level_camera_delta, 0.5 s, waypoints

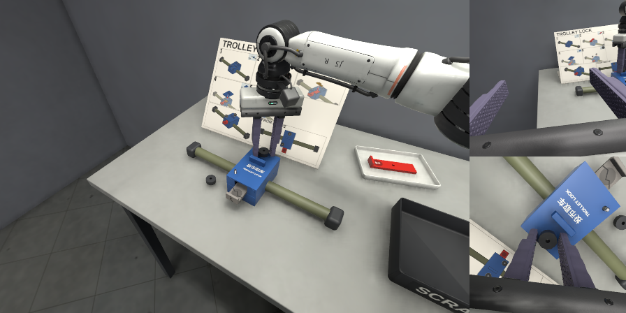R 76 367 415, 0 100 0, -100 0 -6, 33. L -430 195 253, 54 7 84, 84 -3 -54, 128. Base. Camera 1251, 0 68 73, 100 0 0

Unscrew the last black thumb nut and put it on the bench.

R500486500500612500500 B500500500
